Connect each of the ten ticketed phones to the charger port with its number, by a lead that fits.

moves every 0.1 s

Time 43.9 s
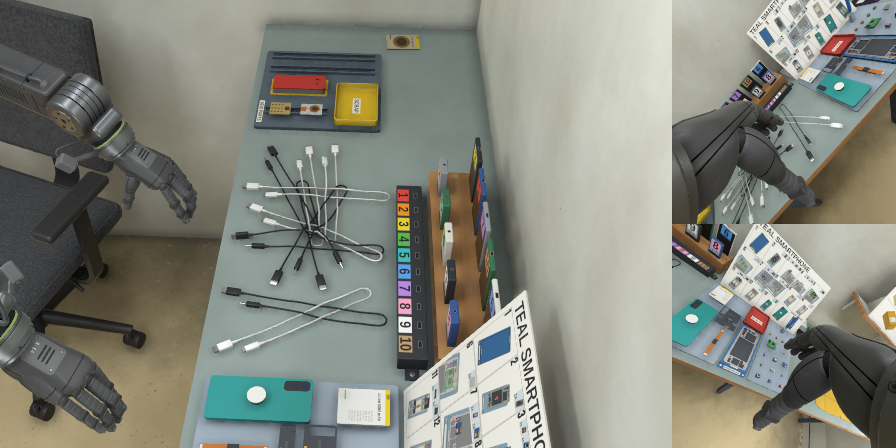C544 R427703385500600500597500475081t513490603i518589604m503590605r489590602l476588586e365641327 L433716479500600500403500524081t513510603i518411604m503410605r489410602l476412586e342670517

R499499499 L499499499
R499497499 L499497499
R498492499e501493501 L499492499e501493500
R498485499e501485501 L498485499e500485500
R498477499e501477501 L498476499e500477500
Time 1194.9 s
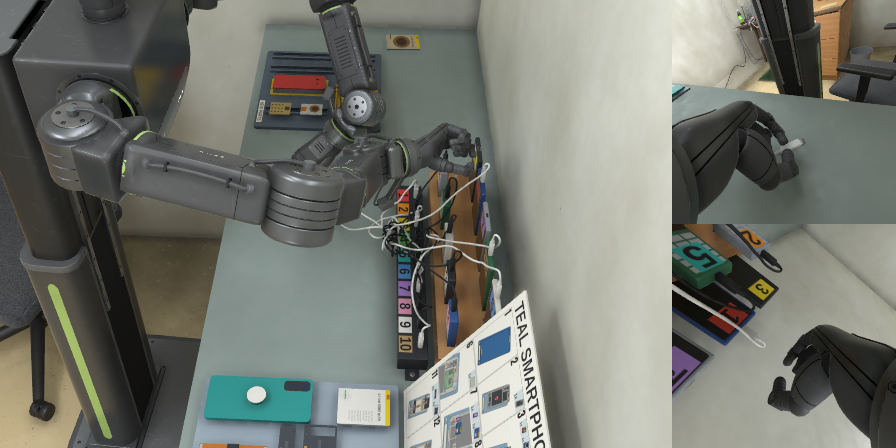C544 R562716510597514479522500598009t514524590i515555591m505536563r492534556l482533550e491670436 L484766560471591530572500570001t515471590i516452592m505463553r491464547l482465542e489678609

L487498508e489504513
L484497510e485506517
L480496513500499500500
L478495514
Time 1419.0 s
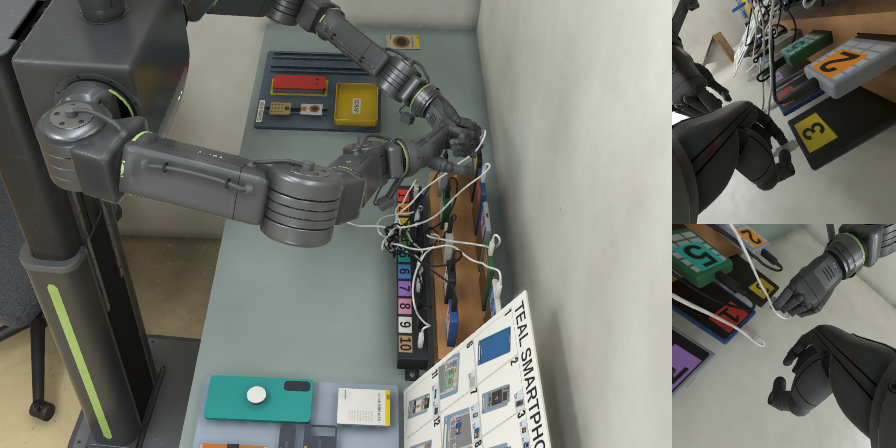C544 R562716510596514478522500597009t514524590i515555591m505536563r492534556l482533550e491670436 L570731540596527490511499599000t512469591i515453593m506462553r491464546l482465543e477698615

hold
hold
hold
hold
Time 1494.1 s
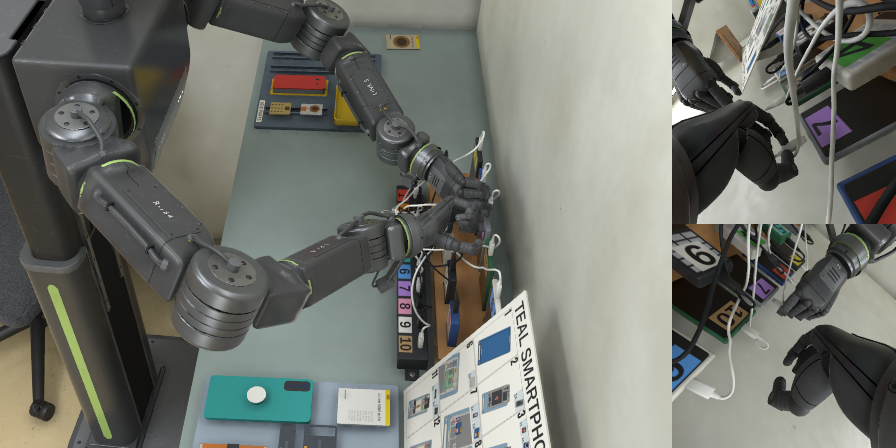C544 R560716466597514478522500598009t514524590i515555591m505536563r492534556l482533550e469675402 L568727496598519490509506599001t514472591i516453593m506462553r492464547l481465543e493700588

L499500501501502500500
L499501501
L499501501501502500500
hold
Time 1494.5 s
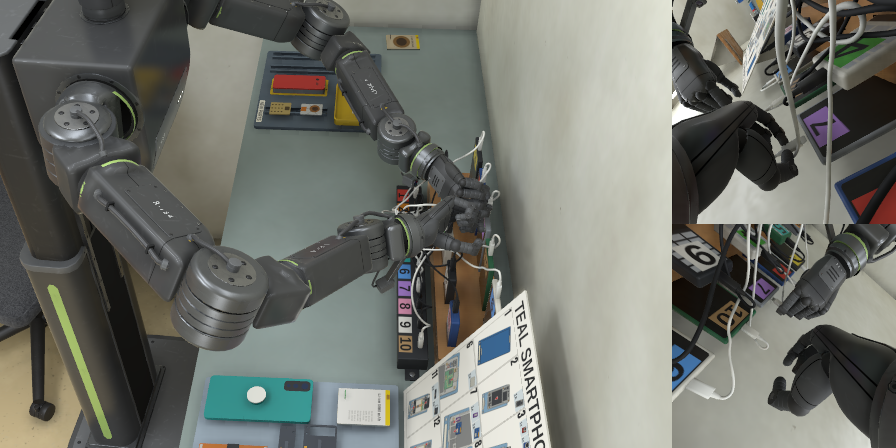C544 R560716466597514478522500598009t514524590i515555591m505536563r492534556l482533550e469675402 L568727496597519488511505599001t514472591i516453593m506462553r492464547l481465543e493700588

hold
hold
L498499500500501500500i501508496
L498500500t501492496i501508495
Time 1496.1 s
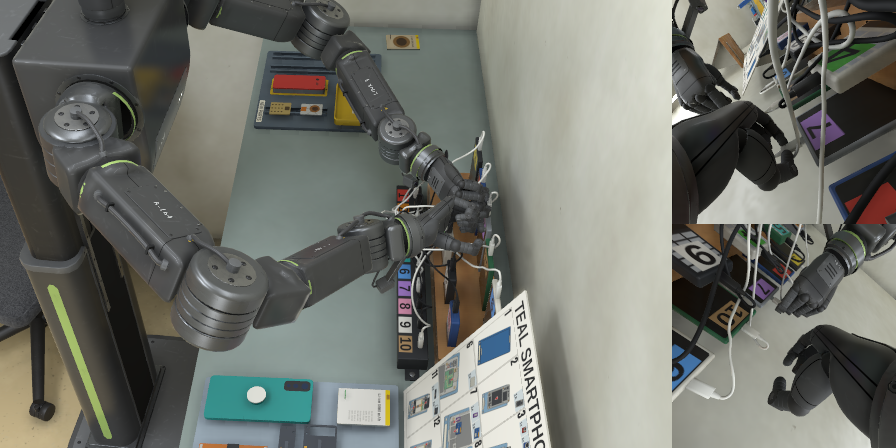C544 R560716466597514478522500598009t514524590i515555591m505536563r492534556l482533550e469675402 L568729496597520486513504599001t514472591i516453592m506462553r492464547l481465543e494700588

hold
Lt501490495i501510494
Lt501488494i501511493
Lt502487494i501512492
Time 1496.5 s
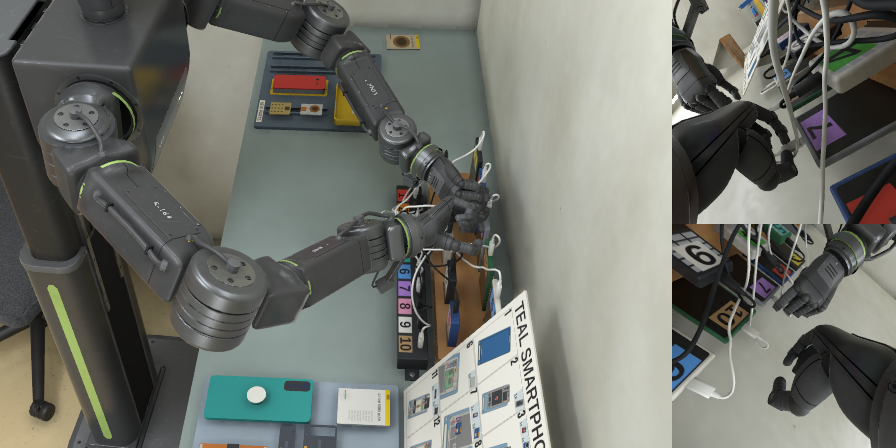C544 R560716466597514478522500598009t514524590i515555591m505536563r492534556l482533550e469675402 L568729496597520486514504599001t514471591i518453593m506462553r492464547l481465543e494700588

Lt502486493i500514491
L499499502500501500500t503479487i503519485
L499500501500503500500t503483490i504516489
Lt502486492i503514491
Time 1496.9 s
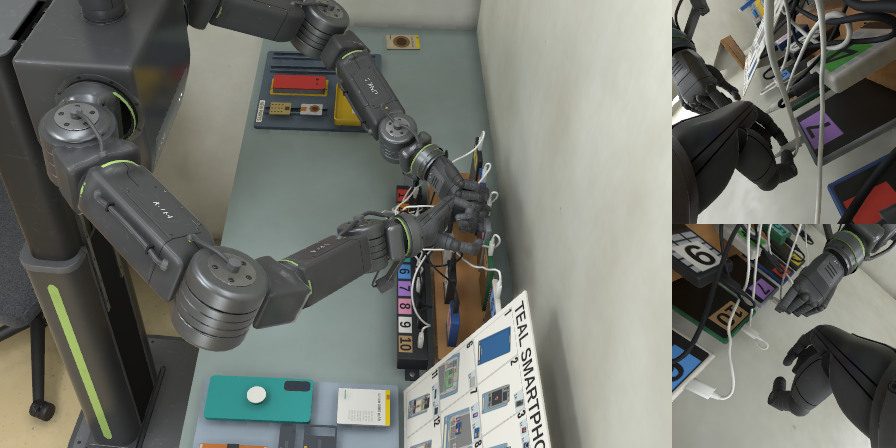C544 R560716466597514478522500598009t514524590i515555591m505536563r492534556l482533550e469675402 L568729496597520484515504599001t514471591i515453593m506462553r492464547l481465543e493700589

L500501501500499500500
Lt503484491i504515489
L500501501500500500500t503482489i504518487
L499501502500502500500t504479487i505520485
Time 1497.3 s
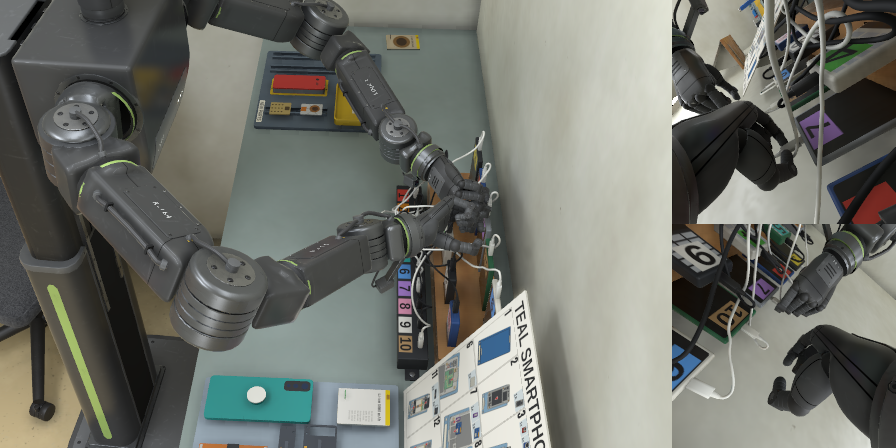C544 R560716466597514478522500598009t514524590i515555591m505536563r492534556l482533550e469675402 L568729496597520485514504599001t514471591i515453593m506462553r492464547l481465543e493700588

Lt504477484i505522482
Lt505475482i506523479
L500501501t506473479i507525476
Lt505473479
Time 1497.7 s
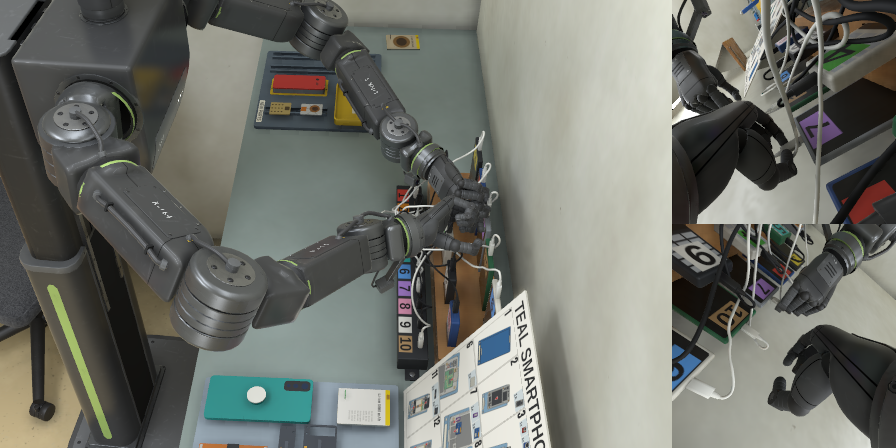C544 R560716466597514478522500598009t514524590i515555591m505536563r492534556l482533550e469675402 L568729496597520483516504599001t514471591i515453593m506462553r492464547l481465543e493701589

hold
Lt506472478i507527475
L499502501500498500500t506472477i507527474
L499503502500497500500t506472476
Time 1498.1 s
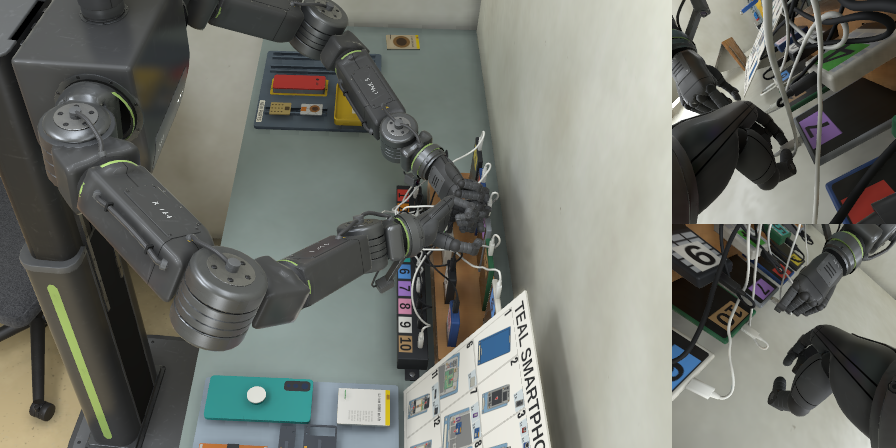C544 R560716466597514478522500598009t514524590i515555591m505536563r492534556l482533550e469675402 L568729497597520484515504599000t513470591i515452593m506462553r492464547l481465543e493701589

L499503502500500500500t506472476i507528473
L500504502500504500500
L500503503500505500500
hold
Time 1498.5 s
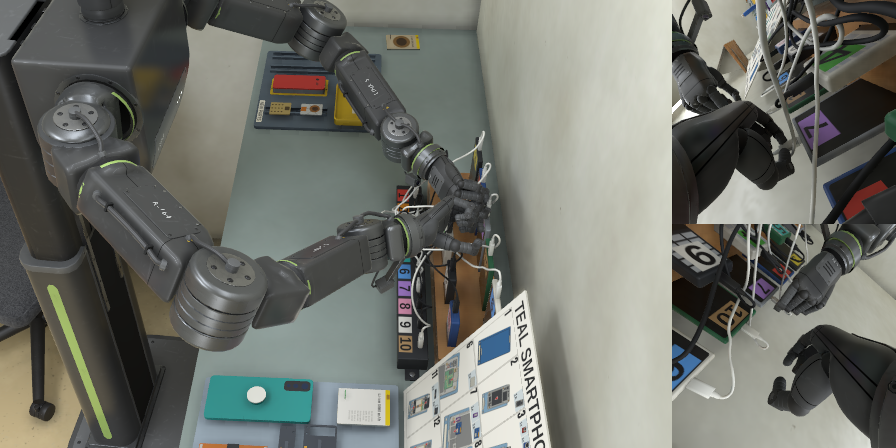C544 R560716466597514478522500598009t514524590i515555591m505536563r492534556l482533550e469675402 L568729496596520482518505598000t512468590i515451593m506462553r492464547l481465543e492702589

hold
hold
hold
L500503502500498500500
L500504502500496500500
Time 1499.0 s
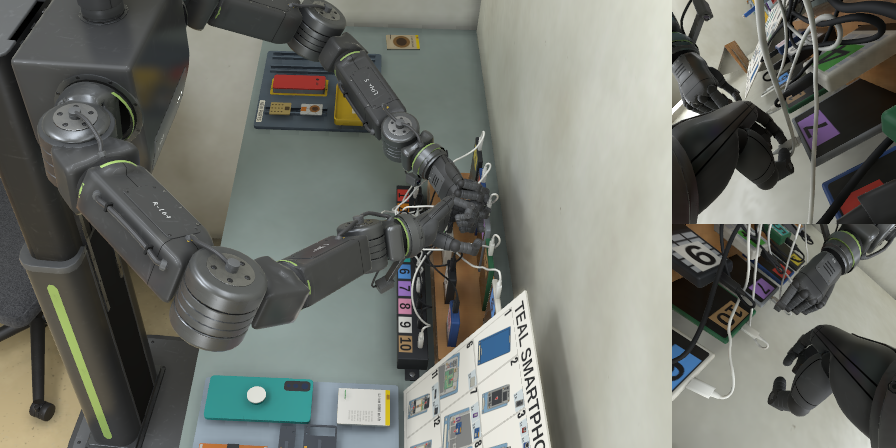C544 R560716466597514478522500598009t514524590i515555591m505536563r492534556l482533550e469675402 L568730497596520482518505598000t512468590i515451593m506462553r492464547l481465543e492702589

L500505503500499500500
L500505503500503500500
L500505504500505500500
hold
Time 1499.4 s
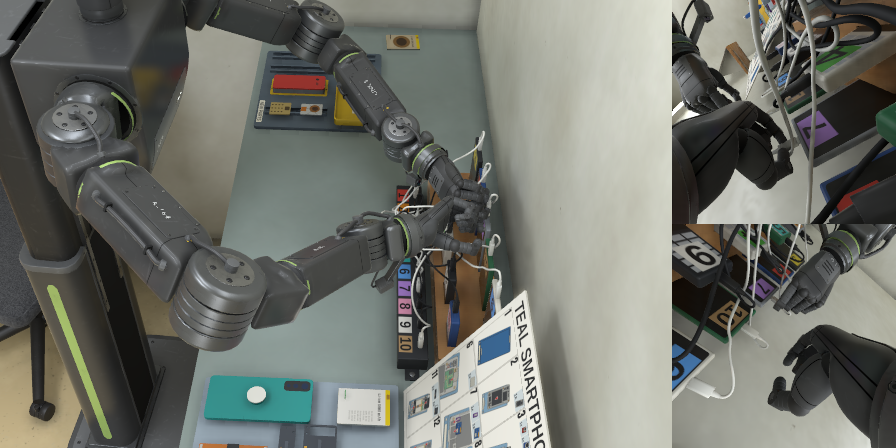C544 R559716466597514478522500598009t514524590i515555591m505536563r492534556l482533550e469675402 L568730497596520479520505598000t511467590i515450593m506462553r492464547l481465543e491703589

hold
hold
hold
L500505503501498500500
L500505503501497500500
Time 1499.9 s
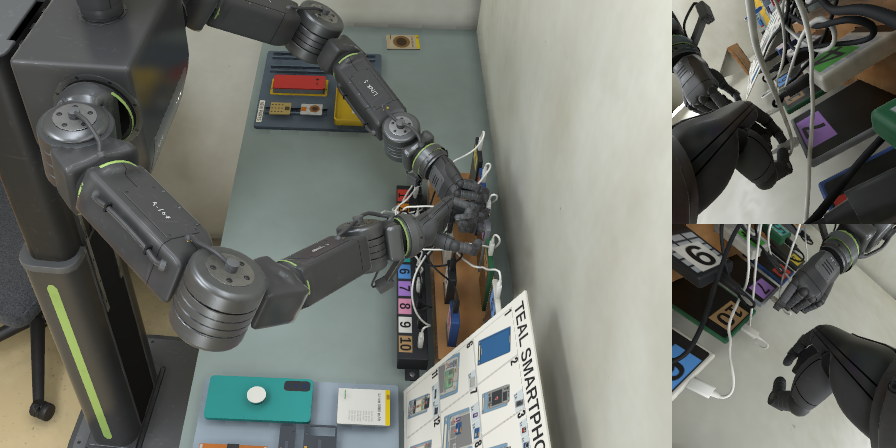C544 R559716466597514478522500598009t514524590i515555591m505536563r492534556l482533550e469675402 L568730497596519479520505598000t511467590i515450593m506462553r492464547l481465543e491704589

L500506503501500500500
L500506503500503500500
L500506504500504500500
L500505504
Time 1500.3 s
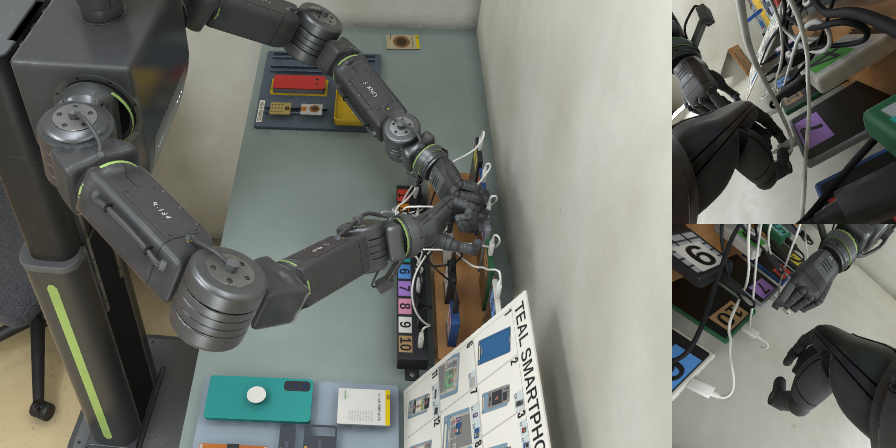C544 R560716466597514478522500598009t514524590i515555591m505536563r492534556l482533550e469675402 L568731497595519478522505597000t511466590i515450593m506462553r492464547l481465543e491705589

hold
hold
hold
hold
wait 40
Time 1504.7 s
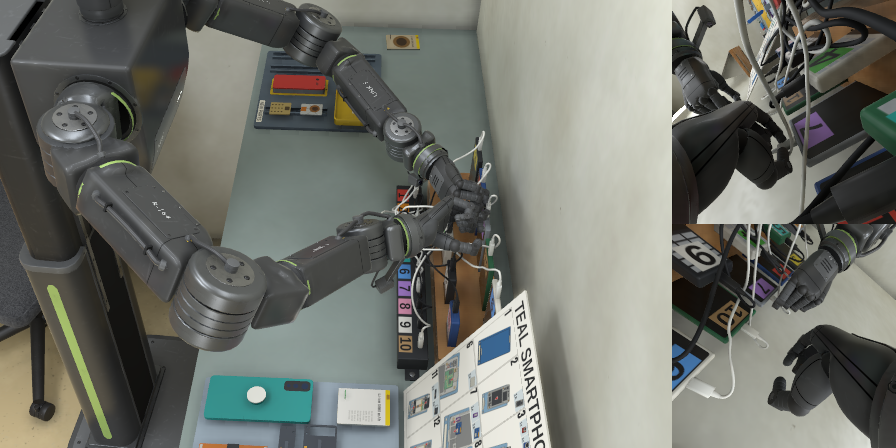C544 R560716466597514478522500598009t514524590i515555591m505536563r492534556l482533550e469675402 L568731497595519477522505597000t511466590i515449593m506462553r492464547l481465543e490705589

hold
hold
hold
hold
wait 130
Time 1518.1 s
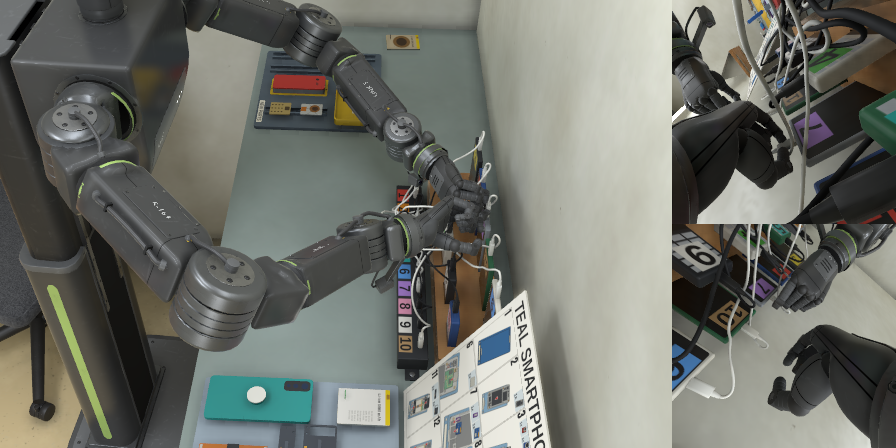C544 R560716466597514478522500598009t514524590i515555591m505536563r492534556l482533550e469675402 L568731497595519477522505597000t512466590i515449593m506462553r492464547l481465543e490705589

hold
hold
hold
hold
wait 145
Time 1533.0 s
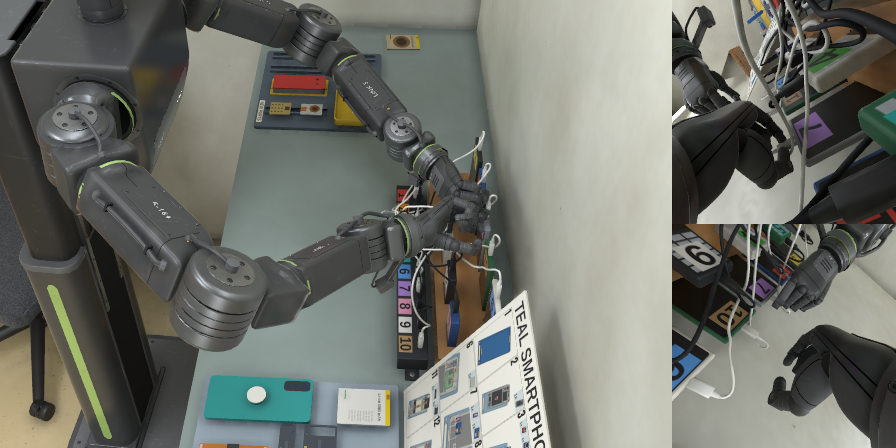C544 R560716466597514478522500598009t514524590i515555591m505536563r492534556l482533550e469675402 L568731497595519477522505597000t512466590i515449593m506462553r492464547l481465543e490705589

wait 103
L500501502
L500499501
L499497501
L499496501
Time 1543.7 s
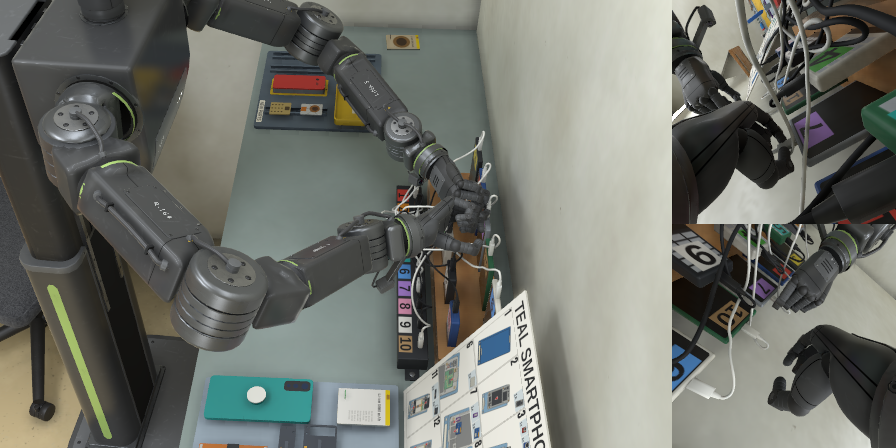C544 R560716466597514478522500598009t514524590i515555591m505536563r492534556l482533550e469675402 L568731497595520477522505597000t513467590i515450593m506462553r492464547l481465543e491704589

hold
hold
L499498500
L499499500t506475479
Lt504482486i505524482m500501502r499501501l500500501
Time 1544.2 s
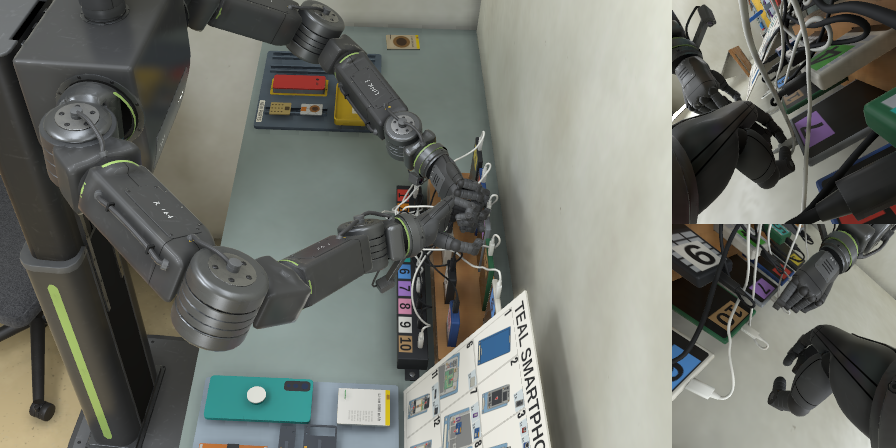C544 R560716466597514478522500598009t514524590i515555591m505536563r492534556l482533550e469675402 L568730497595520477522505597000t514467590i515450593m506462553r492464547l481465543e491704590

Lt502496497i502509494m500500505r500501503l501502505
Lt501508500i499496498m500501508r500503506l501502504
Lt501510501i499493499m499501507r500502507l501501506
L499500501t500510501i498492499m499500505r500501505
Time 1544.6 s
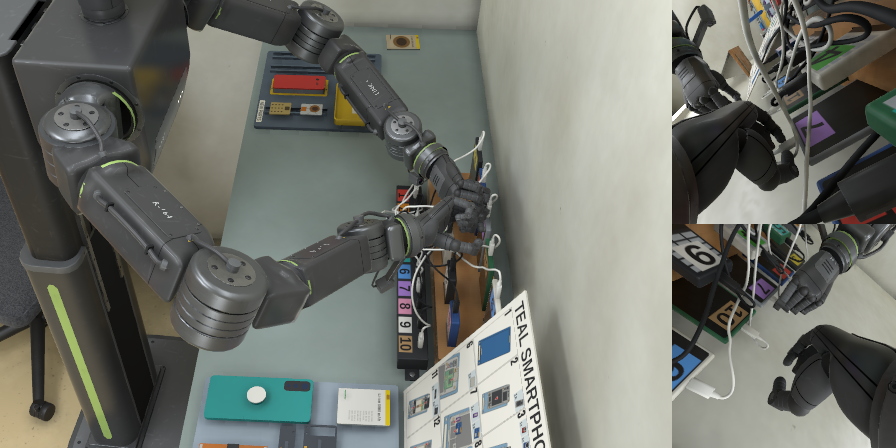C544 R560716466597514478522500598009t514524590i515555591m505536563r492534556l482533550e468675402 L568730497595520477522505597007t514474590i515446592m505464561r492467553l482467548e491704590

Lt500508500i499496500m500500502l500500502
Lt500506500m500500501l500500501
L497499501i500501500r500500501
L493497502t500502500
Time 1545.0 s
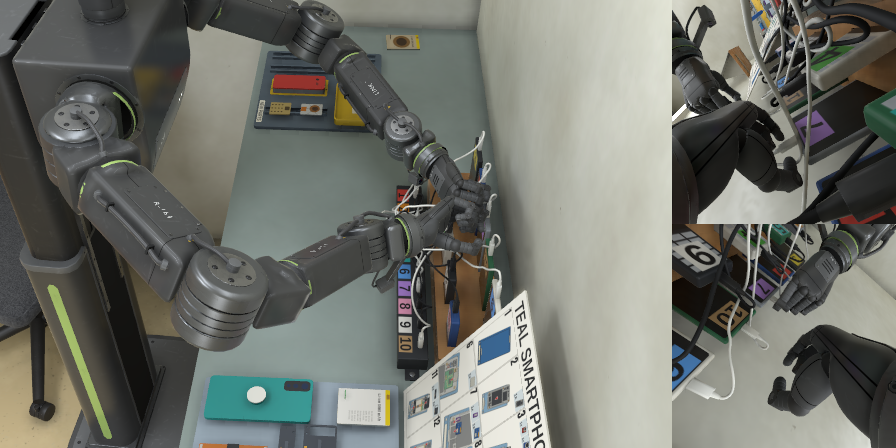C544 R560716466597514478522500598009t514524590i515555591m505536563r492534556l482533550e469675402 L568730497595520477522505597014t514481590i514444591m505463562r492466555l482467550e491704590

L487495503t501500500
L479491505t501499500e502485514
L474490506t501498500e501483517
L478491506t500498500e500486514
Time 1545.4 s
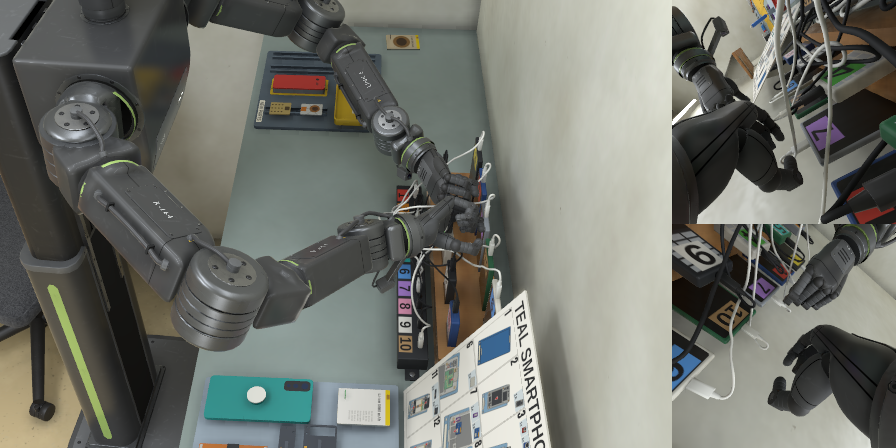C544 R560716466597514478522500598009t514524590i515555591m505536563r492534556l482533550e468675402 L562728499595519477522505597013t515479590i514444591m505464562r492466556l482467550e491700594

Lt500498500e500494506
Lt499498500
hold
hold
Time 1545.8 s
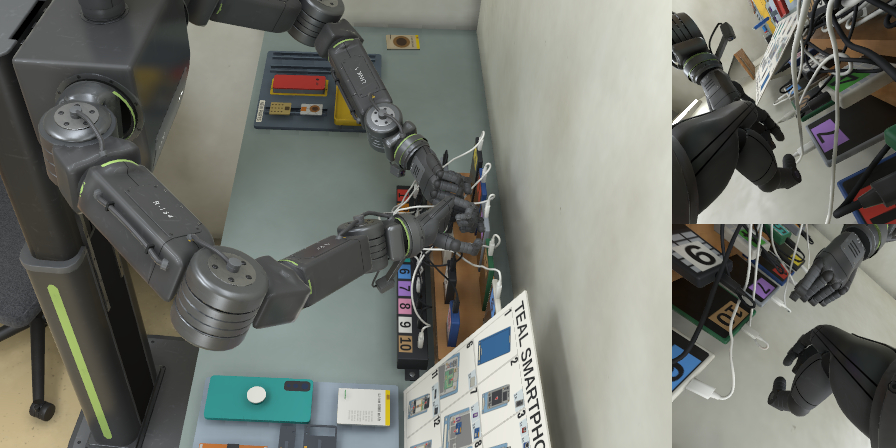C544 R560716466597514478522501598009t514524590i515555591m505536563r492534556l482533550e469675402 L560727499595520477522505597011t514477590i514444591m505464562r492466556l482467550e491698596

hold
R489497500 L490494503
R478495500 L481488506
R463492499500499502500 L467481510501500501500
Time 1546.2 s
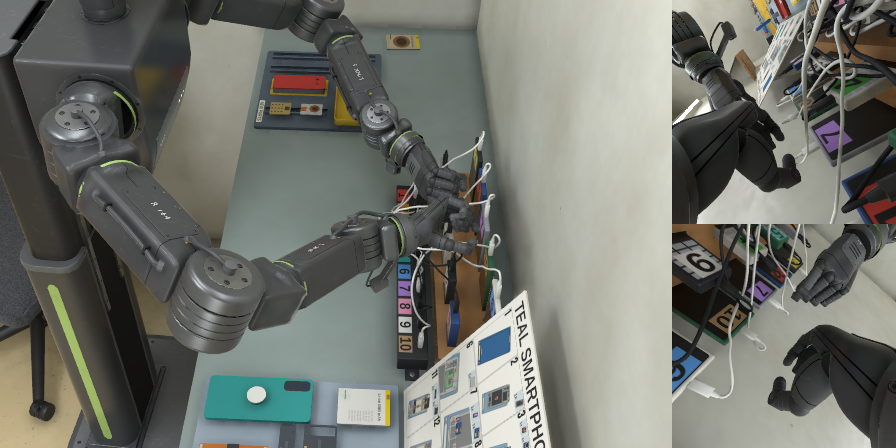C544 R557716466597514478522501598009t514524590i515555591m505536563r492534556l482533550e467675400 L558726500595520477522505597011t514477590i514444591m505464562r492466556l482467550e491697598

R452491498500498504500 L457478514501501503500
R443494497500495509500e469483477 L447481520503501508500
R439497497500493514500 L442486525504502513500
R440501497500491518500 L440492530506502517500
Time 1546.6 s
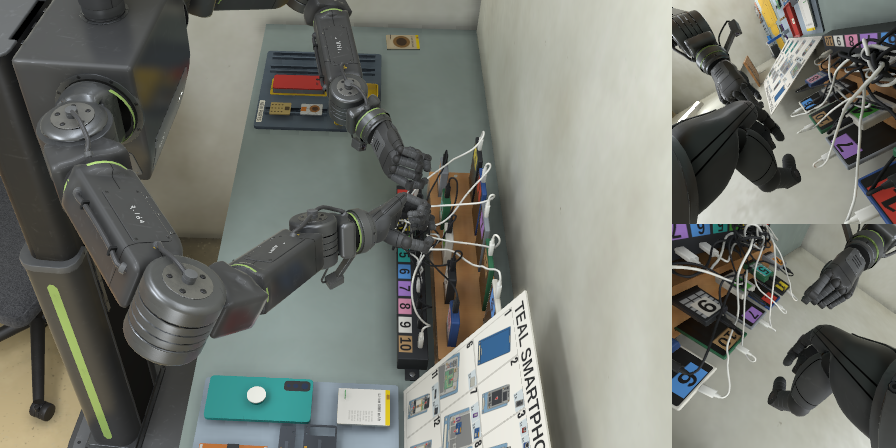C544 R541714465596522482518502598009t514524590i515555591m505536563r492534556l482533550e458670393 L542720505594527477523504597011t514477590i514444591m505464562r492466556l482467550e489687607

R443505497500490520500 L440498532507503520500
R447508497500489522500 L441504533508503522500e482461531
R450511497501489522500e467485487 L444509533508503524500e481464527
R453514497501489522500e471487490 L447514533508503524500e481466523
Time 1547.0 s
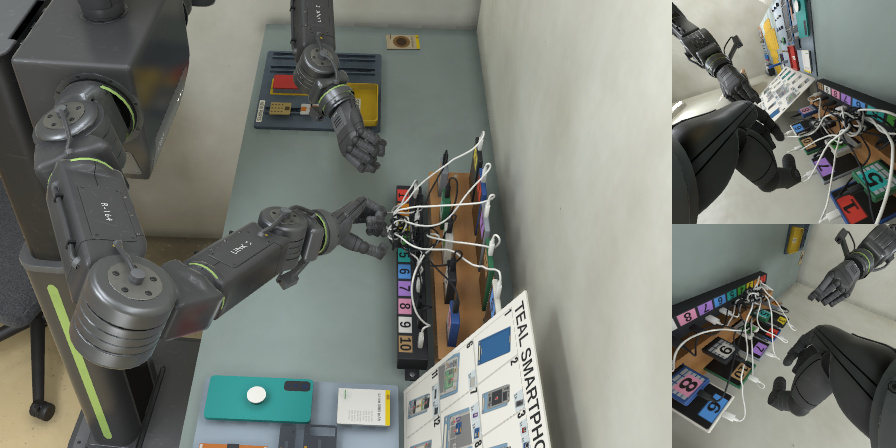C544 R521717464589546494504505600009t514524590i515555591m505536563r492534556l482533550e446664387 L521722517582552477526502597011t514477590i514444591m505464562r492466556l482467550e483675618

R455517498501489522500e477486493 L451517533508503524500
R461518498501490521500e487481497 L457519530507503522500
R466518498501491519500e494481500 L463519528506502520500
R471518497500492518500e495489500 L468518524506502518500e487486511
